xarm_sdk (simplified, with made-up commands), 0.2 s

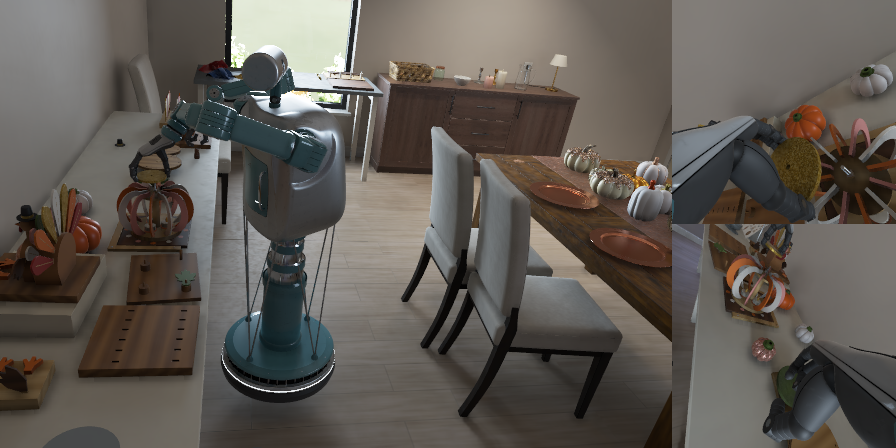R 198 -481 172, 0 0 -100, 93 37 0, 20, tips 17 22 106, 17 71 108, 6 44 74. L 474 -54 237, 1 0 -100, -100 -6 -1, 85, tips 15 3 124, 24 -96 126, 7 -97 125. Base. Camera 829 1598 907, -49 -76 -43, -86 50 11
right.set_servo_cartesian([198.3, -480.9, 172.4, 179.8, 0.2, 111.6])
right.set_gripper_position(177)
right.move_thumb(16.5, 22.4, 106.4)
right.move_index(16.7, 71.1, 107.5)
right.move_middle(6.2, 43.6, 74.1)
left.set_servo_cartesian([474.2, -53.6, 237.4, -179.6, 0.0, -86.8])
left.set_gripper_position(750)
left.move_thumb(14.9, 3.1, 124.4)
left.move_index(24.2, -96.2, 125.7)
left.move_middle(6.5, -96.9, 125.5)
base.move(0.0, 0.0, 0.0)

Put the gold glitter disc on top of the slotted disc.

right.set_servo_cartesian([198.4, -480.8, 172.3, 179.8, 0.2, 111.6])
right.set_gripper_position(180)
right.move_thumb(16.6, 21.9, 106.9)
right.move_index(16.5, 71.2, 107.4)
right.move_middle(6.2, 43.7, 74.2)
left.set_servo_cartesian([458.9, -96.3, 233.4, -179.7, -0.5, -93.3])
left.set_gripper_position(622)
left.move_thumb(15.1, -8.7, 125.8)
left.move_index(23.8, -91.9, 126.4)
left.move_middle(6.5, -91.3, 125.5)
base.move(0.0, 0.1, 0.0)
